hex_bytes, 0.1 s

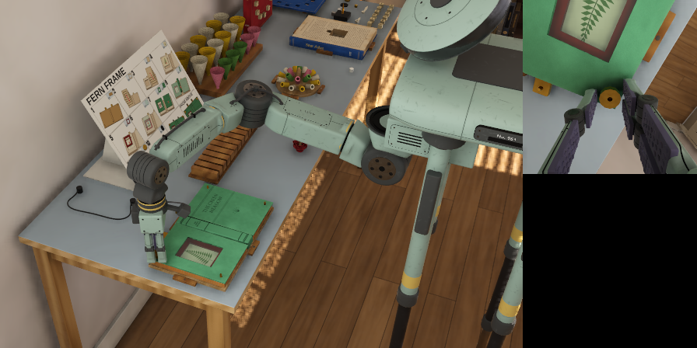R -231 1170 1141, 0 100 0, 3 0 -100, 31. Base. Camera 1220, 1 63 77, 100 -1 0

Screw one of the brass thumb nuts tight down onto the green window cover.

8008008007FE80054DBEB800800800
